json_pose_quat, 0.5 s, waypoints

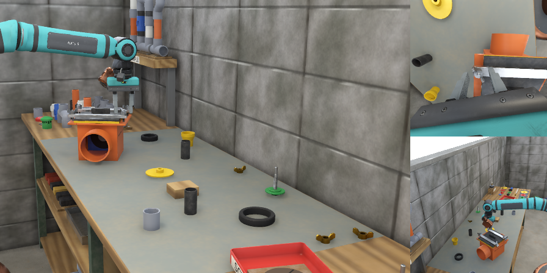R 653 326 191, 0 0 -100, -98 -20 0, 44. Camera 780 -1529 547, 9 97 -24, 100 -9 2
{"arm": {"position": [0.653, 0.326, 0.191], "rotation": [0.000, -0.776, 0.631, 0.002], "gripper": 0.044}}

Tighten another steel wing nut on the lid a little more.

{"arm": {"position": [0.653, 0.326, 0.302], "gripper": 0.079}}
